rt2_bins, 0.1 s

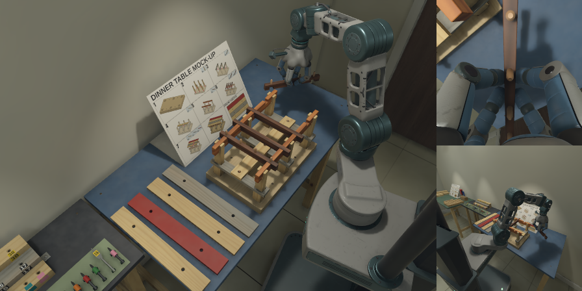R 417 -392 998, 0 0 -100, -4 -100 0, 19, tips 0 -18 156, 20 0 157, 0 20 156, -18 0 157. Base. Camera 162 686 1881, 30 -57 -76, -88 -47 0

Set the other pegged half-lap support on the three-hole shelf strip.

0 133 137 139 128 128 114 248 128 128 128 128 128 128 128 128 128 128 128 128 128 128 128
